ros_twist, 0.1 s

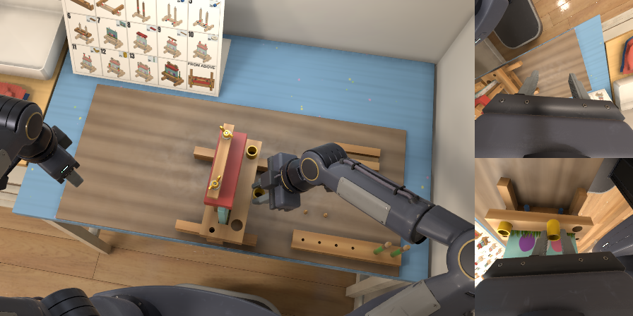R 403 -75 161, -9 50 -86, -98 -20 -1, 25. L 341 300 309, -1 0 -100, 50 87 0, 60. Base. Camera 110 -91 1166, 34 7 -94, 18 -98 -1

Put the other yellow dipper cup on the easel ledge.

right_twist: {linear: {x: -0.176, y: 0.104, z: 0.038}, angular: {x: -0.07, y: -0.01, z: 0.07}}
right_gripper: {position: 0.000}
left_twist: {linear: {x: 0.000, y: 0.000, z: 0.000}, angular: {x: 0.00, y: 0.00, z: 0.00}}
left_gripper: {position: 0.060}
cmd_vel: {linear: {x: 0.000, y: 0.000}, angular: {z: 0.00}}
